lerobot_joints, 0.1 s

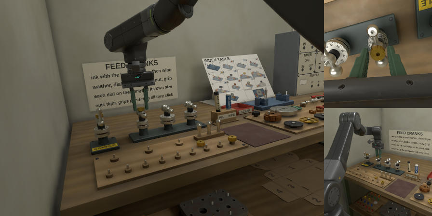R joints -27 60 39 0 82 -145, 712 254 978, 0 0 -100, 15 99 0, 31. Torso joints 466. Camera 19 415 1129, 92 -32 -22, -35 -93 -8
{"j1.pos": -26.6, "j2.pos": 59.8, "j3.pos": 38.7, "j4.pos": 0.0, "j5.pos": 81.6, "j6.pos": -144.8, "grip.pos": 28, "t1.pos": 466.1}

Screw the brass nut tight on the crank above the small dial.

{"j1.pos": -26.7, "j2.pos": 60.0, "j3.pos": 38.5, "j4.pos": -0.2, "j5.pos": 81.7, "j6.pos": -166.2, "grip.pos": 28, "t1.pos": 466.1}
